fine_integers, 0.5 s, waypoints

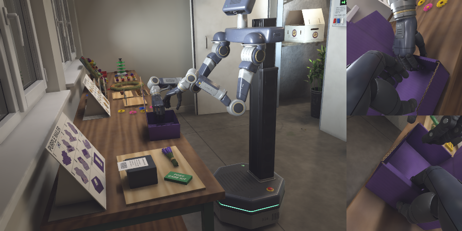R 565 -48 786, 0 7 -100, 4 100 7, 3, tips 16 44 122, 19 62 125, 4 62 124, -12 61 120, -27 63 109. L 513 52 876, 10 -9 -99, -71 70 -14, 40, tips 15 -19 124, 21 -74 125, 4 -74 125, -13 -75 121, -28 -77 109. Base. Camera 932 1650 1346, -24 -92 -30, -96 27 -7
56486,-4834,78622,666,31387,1076,316,1632,4390,12243,1930,6232,12491,374,6181,12449,-1234,6117,12005,-2700,6251,10905,51327,5182,87584,-11880,28369,-1925,4026,1516,-1903,12448,2111,-7425,12541,403,-7434,12518,-1275,-7505,12146,-2758,-7685,10905,0,0,0

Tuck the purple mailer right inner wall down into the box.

58473,1365,78229,-567,31425,1042,33,1748,6973,10806,1988,4350,11751,443,5662,12254,-1155,5998,11958,-2707,6265,10803,49466,6732,87145,-15130,26293,-2575,4043,1503,-1873,12449,2109,-7410,12538,405,-7405,12513,-1272,-7523,12150,-2764,-7666,10906,-13,66,-4
